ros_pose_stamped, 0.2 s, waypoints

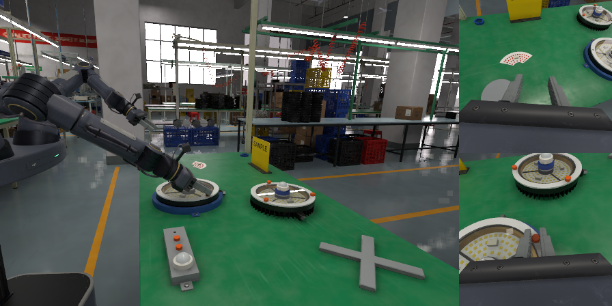R 785 -192 63, 80 21 -56, 25 -97 -1, 14. L 520 285 204, 80 -11 -59, -14 -99 -1, 45. Base. Camera 779 -1024 385, 9 97 -22, 100 -9 3
right_pose: {position: {x: 0.7852, y: -0.1920, z: 0.0634}, orientation: {x: -0.876, y: -0.112, z: -0.464, w: 0.062}}
right_gripper: {position: 0.0142}
left_pose: {position: {x: 0.5200, y: 0.2848, z: 0.2040}, orientation: {x: 0.888, y: -0.065, z: 0.454, w: 0.028}}
left_gripper: {position: 0.0450}
base: {forward: 0.0000, left: 0.0000, turn_left: 0.000}

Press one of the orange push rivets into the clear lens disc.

right_pose: {position: {x: 0.7857, y: -0.1920, z: 0.0652}, orientation: {x: -0.877, y: -0.112, z: -0.464, w: 0.062}}
right_gripper: {position: 0.0302}
left_pose: {position: {x: 0.5198, y: 0.2850, z: 0.2040}, orientation: {x: 0.888, y: -0.065, z: 0.454, w: 0.028}}
base: {forward: -0.0002, left: 0.0001, turn_left: 0.000}
